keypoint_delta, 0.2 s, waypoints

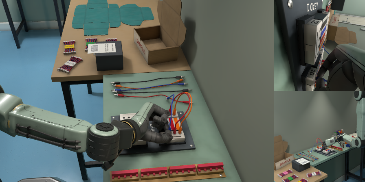R 105 589 528, 87 49 10, -10 -3 99, 0, tips 20 45 129, 24 66 132, 8 54 76, -13 52 67. Base. Camera 633, 0 64 77, 100 -1 0

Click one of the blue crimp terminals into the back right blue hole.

R484473503491515494493513494t500495500i500504500m500500500r500500500 B500500500
